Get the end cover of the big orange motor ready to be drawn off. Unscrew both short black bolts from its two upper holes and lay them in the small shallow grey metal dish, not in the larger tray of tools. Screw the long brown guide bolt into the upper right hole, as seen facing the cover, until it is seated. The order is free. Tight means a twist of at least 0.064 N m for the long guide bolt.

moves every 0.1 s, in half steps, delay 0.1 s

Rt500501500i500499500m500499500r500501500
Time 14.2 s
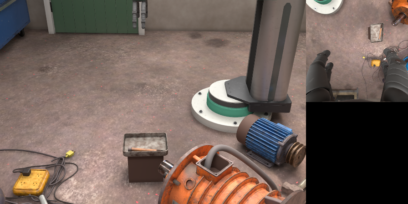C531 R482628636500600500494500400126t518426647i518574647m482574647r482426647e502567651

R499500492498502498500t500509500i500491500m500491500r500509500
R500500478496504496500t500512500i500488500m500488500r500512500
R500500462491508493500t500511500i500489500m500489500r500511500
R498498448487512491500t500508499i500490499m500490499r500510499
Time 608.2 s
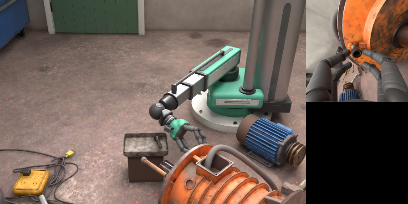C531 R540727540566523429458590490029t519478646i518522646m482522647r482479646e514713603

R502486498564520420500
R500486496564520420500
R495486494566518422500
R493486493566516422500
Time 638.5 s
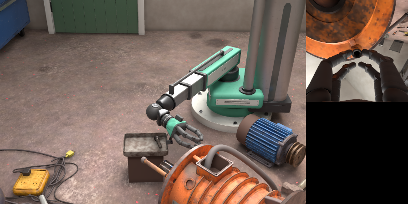C531 R538721538568514428566531568019t519483646i518518646m482508645r482492644e511713602

Rt500508497i500486495m500490496r500510496
Rt500518492i500472487m500476486r500524486
Rt500524488i500465481m500470480r500530480
R500500500494500505500i500467482m500472482
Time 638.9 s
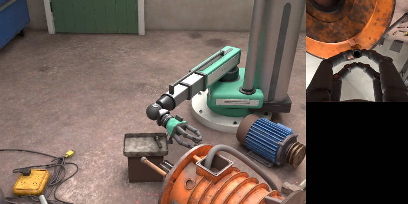C531 R538721538568514428566531568017t519484646i518517646m482505644r482495644e511713602

R505504506471494531500t500523489i500466481r500528482
R507508509446488560500
R507510509434486576500
R507512509432484578500
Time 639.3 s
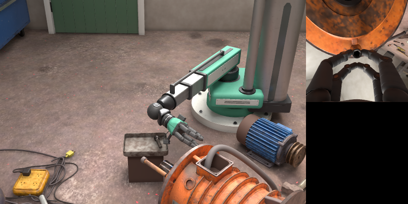C531 R539722539568515428547566558016t519484645i518517646m482505644r482495644e512713603

R505514508434482578500
R503516506436480578500
R500518504436480580500
R496518502434478580500
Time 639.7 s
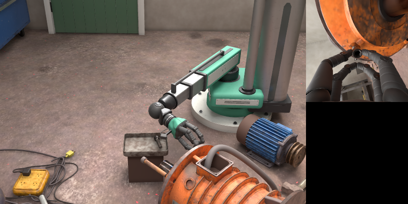C531 R540725540567520428491598518017t519485645i518517647m482505644r482495644e514713605

R494518501436476580500t499521491i500464480
R492518497436476578500
R489516495436474578500
R487514493434474576500
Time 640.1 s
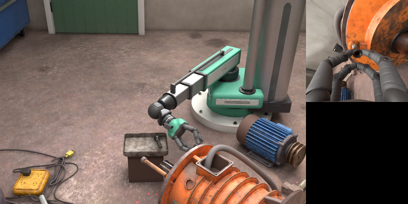C531 R539728540566525429439572467017t519485645i518517647m482505644r482495644e513713604

R487510491434474576500
R487508489434474576500
R489504487432472574500
R489502489437474567500t499518492i501474487m500478488r500521488
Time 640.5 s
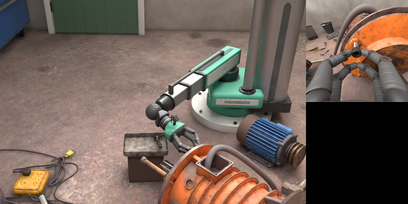C531 R536729539566527430426505433016t519483646i518515646m482505644r482495644e511713602

R493502493460484541500t500507498i500491498m500492497r500508497
R500502498486494516500t500500499i500502501m500501500r500499500
Rt500499499i500503501m500502500r500498500
Rt499498499i500504500m500503499r500497499
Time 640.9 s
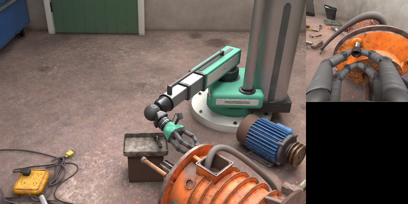C531 R535729537566527430437470429020t520482646i518517647m482506645r482493645e509713600

Rt499497500i500504500m500503500r500497500
Rt499494500i500505500m500512501r500489501
Rt499496501i500503500m500512502r500488502
Rt500499501i500501500m500511502r500489502
hold
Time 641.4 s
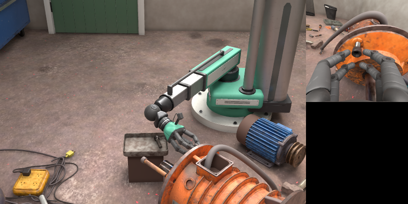C531 R535730537566527430437470429030t519476646i518523647m482515645r482485645e509713600

R500500500505502493500t500502500m500503501
R505500506529512469500
R509502511554522444500m500501500r500499500
R511500511565526430500m500501500
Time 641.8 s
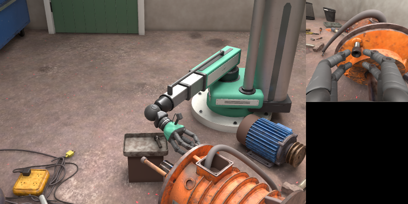C531 R535730538566527430431484429029t519478647i518522647m482521646r482479646e510713601

R513498509566528428500
R513494509566528426500
R511492509566528424500
R509490505566526424500
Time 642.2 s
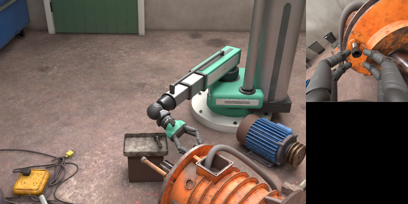C531 R538729540566526430430554454028t518478647i518522647m482522646r482478646e512713603

R508488503564524424500
R508486501564524422500
R506486499564522422500
R502486498564520422500
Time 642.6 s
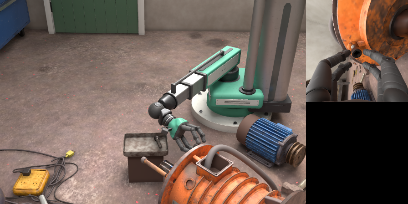C531 R540726541567522429472596503028t518478647i518522647m482522646r482478646e514713605

R498486496564520422500
R495486492566518422500
R495488491566516422500
R493490491566516424500
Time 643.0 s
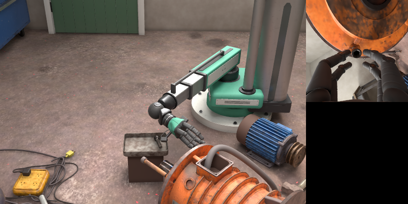C531 R540723540568517428532582549028t518478647i518522647m482522646r482478646e513713604

R491492491562514429500t500504500i500496500m500496500r500504500
R493496495539508455500t500505500i500495500m500495500r500505500
R498500498514504484500t500505500i500495500
Rt500505500i500495500m500495500r500505500
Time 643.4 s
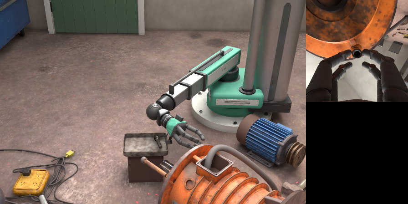C531 R538721538568514428566532568023t518481647i518520647m482519646r482481646e511713602

Rt500499500i500499500m500495500r500505500
R500500500t500499499m500495500
Ri500500499m500495500r500505500
Rt500506498i500492497m500495498r500505498
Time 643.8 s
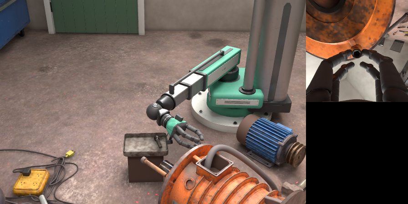C531 R538721538568514428567530568022t518481647i518519647m482514647r482486646e511713603

Rt500516495i500478492m500483492r500518492
Rt500524490i500467484m500473484r500527484
R500500502494498505500t500525488i500464481m500473483r500527483
R505504506471494531500t500525488i500464480
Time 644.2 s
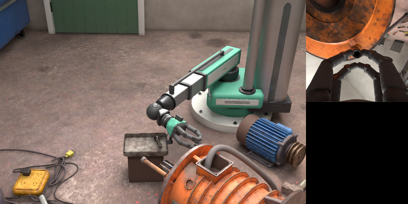C531 R538721538568514428567531568017t519484646i518517646m482506643r482495643e511713603

R507508509445488563500r500524485
R509510509434484576500m500476485
R507512509434482576500
R505514508434482578500
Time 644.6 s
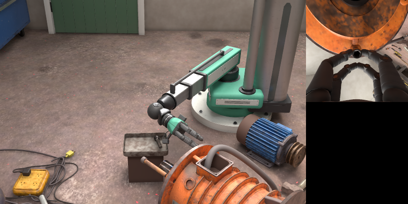C531 R539722539567516428541573554017t519484646i518517647m482505643r482495643e513713604

R505516506434480580500
R501518506436480580500
R501518506436476578500
R500518504436474578500
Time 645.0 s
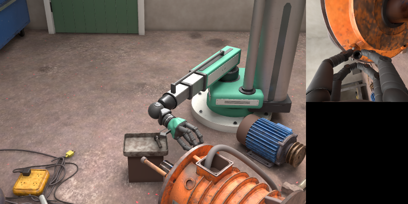C531 R539725540566520428483598512014t520485646i518515647m482505643r482495643e513713605

R498518502438474579500
R496516500438474579500
R494516499436472578500i501467480
R493516495436472576500i501467480
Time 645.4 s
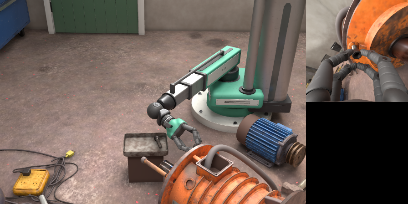C531 R537728540566525429434565462014t521485646i518515646m482505643r482495643e512713604

R491514493436472576500t497523488i502467481
R489512491434472574500
R491510491437474569500t498518492i500475488m500481490r500519490
R493510493463484544500t499506498i500492498m500493497r500507497
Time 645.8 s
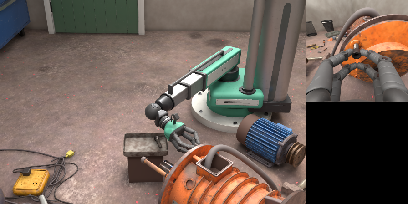C531 R535728538566525430428496431012t521485646i518513645m482505643r482495643e510713602

R497510494488492519500t500499500i500501501m500501500r500499500
Rt500498500i500503501m500502500r500498500
Rt499498500i500504501m500503500r500497500
Rt500498500i500503500m500504500r500496500
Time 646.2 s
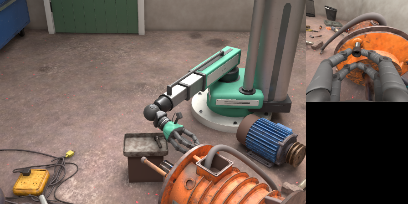C531 R534729538566526430437470429019t521481647i518517646m482507644r482493644e509713601

Rt498495500i500504500m500510502r500490502
Rt498495500i500504500m500511503r500489503
Rt498498500m500510502r500490502
Rt499501500i500501500m500507501r500493501
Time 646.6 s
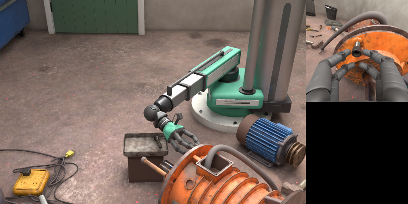C531 R534730537566527430437470429028t520477647i518521646m482515645r482485645e509713600

Rm500504501r500496501
hold
hold
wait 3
R505500506531514470500
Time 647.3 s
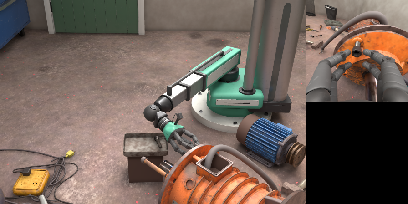C531 R534730538566527430437470429028t519478647i518522647m482522647r482478647e509713600

R511500511560526439500
R513498511566528428500
R513498511566528428500
R513496509566526426500
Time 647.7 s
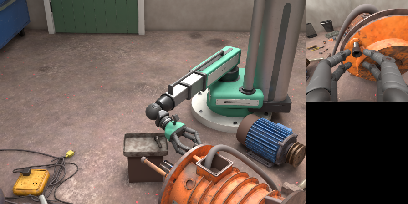C531 R536730539566527430425520437028t519478647i518522647m482522647r482478647e511713602

R511492507566526424500
R509490505564526424500
R508488503564526424500
R508486501564524422500
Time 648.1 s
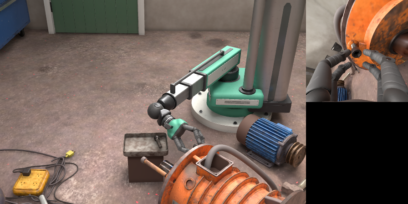C531 R539728541566525429446581477028t519478647i518522647m482522647r482478647e513713604

R504486500564522420500
R502486498564520420500
R500486496566518422500
R495486494566518422500
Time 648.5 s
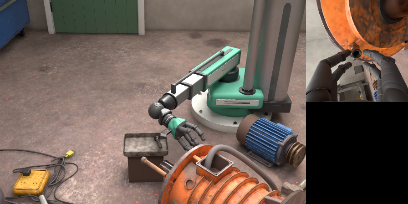C531 R540725541567519428502596527028t519478647i518522647m482522647r482478647e513713605

R493486493566516424500
R493488491566516424500
R491492489562514429500t500504500i500496500m500495500r500505500
R493496495539508455500t500505500i500495500
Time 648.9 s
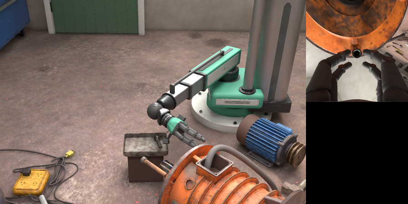C531 R539722539568514428555554563028t519478647i518522647m482522647r482478647e512713603

R498500498t500505500m500495500r500505500
R500500500502500498500t500505500i500495500m500494500r500506500
Rt499500500i500499500m500495500r500505500
Rt500499500m500494500r500506500
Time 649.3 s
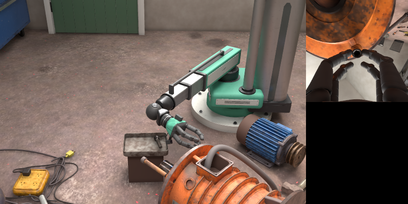C531 R538721538568513428566531568020t519482647i518519647m482517647r482483647e511713602

Rt500506498i500493498m500494498r500506498
Rt500516493i500479491m500482491r500518491
Rt500525488i500468483m500472483r500528483
Rt500526487i500465481m500473483r500527483
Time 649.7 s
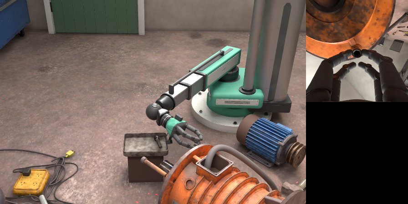C531 R538721538568513428566531568018t519483647i518517647m482508645r482492645e511713602

R500502502494500505500
R505504506471494531500m500476485r500524485
R509506509446488560500
R509510509436486576500
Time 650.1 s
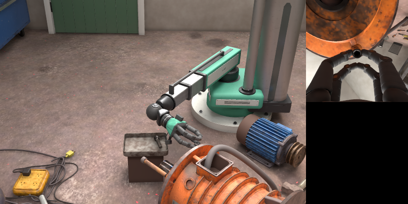C531 R538721539568513428561544566015t519485646i518516646m482505643r482495643e511713603

R507512509434484578500
R507514509436482580500
R505516508436480580500
R503516506436478580500
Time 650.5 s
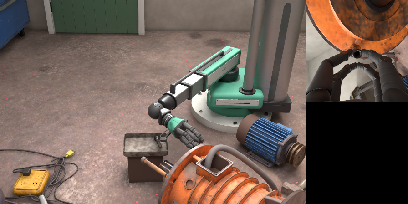C531 R539724540567517428514593535016t520485646i518516646m482505643r482495643e513713605

R498518504436478580500
R496518500436476580500t498523489i500464479
R494518499436474580500
R492518497436474578500
